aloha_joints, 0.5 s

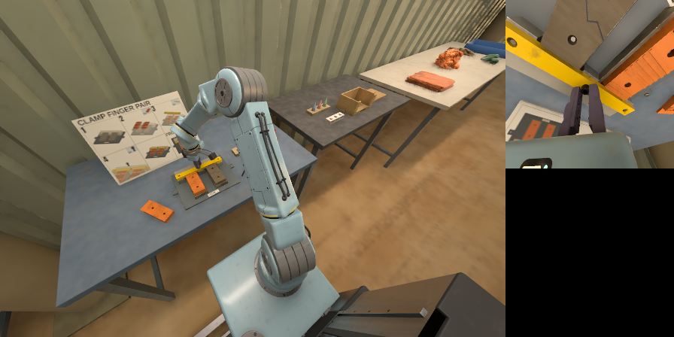R joints 12 39 29 102 -39 54 -37, 570 70 66, -1 0 -100, -78 62 1, 12. Torso joints 501. Base. Camera 5 142 635, 55 -36 -76, -55 -84 0
[0.217, 0.679, 0.512, 1.772, -0.684, 0.949, -0.649, 0.16, 0.501, 0.000, 0.000, 0.000]

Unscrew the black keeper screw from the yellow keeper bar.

[0.383, 0.748, 0.756, 1.782, -0.917, 1.030, -1.596, 0.00, 0.501, 0.000, 0.000, 0.000]
